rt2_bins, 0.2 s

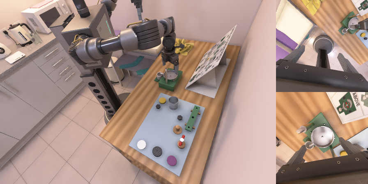R 535 -132 140, 1 0 -100, 60 -80 1, 110. L 367 121 413, 0 0 -100, 0 -100 0, 110. Camera 484 -844 766, -19 63 -76, 98 7 -19

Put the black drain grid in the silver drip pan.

0 127 122 163 128 128 128 0 128 128 128 128 128 128 0
